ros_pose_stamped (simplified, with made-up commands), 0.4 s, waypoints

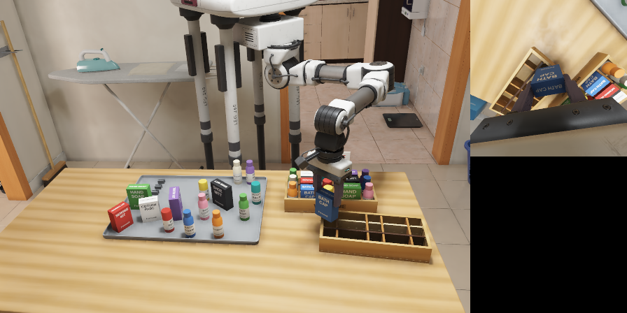R 732 -235 134, 1 -1 -100, -99 -13 -1, 55. Base. Camera 1364 -864 759, -76 43 -49, 53 85 -7
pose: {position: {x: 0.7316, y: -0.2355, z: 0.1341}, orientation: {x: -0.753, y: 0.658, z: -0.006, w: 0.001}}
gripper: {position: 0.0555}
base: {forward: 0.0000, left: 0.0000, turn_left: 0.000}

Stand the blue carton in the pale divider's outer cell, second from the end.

pose: {position: {x: 0.8086, y: -0.1285, z: 0.1360}, orientation: {x: -0.881, y: 0.474, z: -0.003, w: 0.001}}
gripper: {position: 0.0457}
base: {forward: -0.0001, left: 0.0000, turn_left: 0.000}
